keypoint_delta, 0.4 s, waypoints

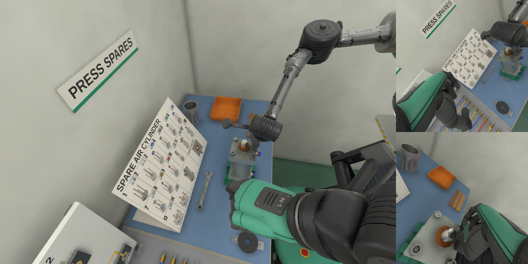R 152 547 420, 1 100 0, 32 0 95, 7, tips 18 30 106, 18 62 108, 6 44 66, -10 40 58, -21 40 53. L 69 367 116, -1 100 0, 77 1 -64, 32, tips 16 -15 108, 16 -79 108, 6 -43 74, -10 -40 66, -21 -39 59. Base. Camera 729, -7 74 67, 100 10 0

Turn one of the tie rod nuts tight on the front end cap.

R500501503511499492488500504t499501501i499501500m500500507r500500504l500499505 L500500500t500500500i500500500m500500500r500500500l500500500 B500500500
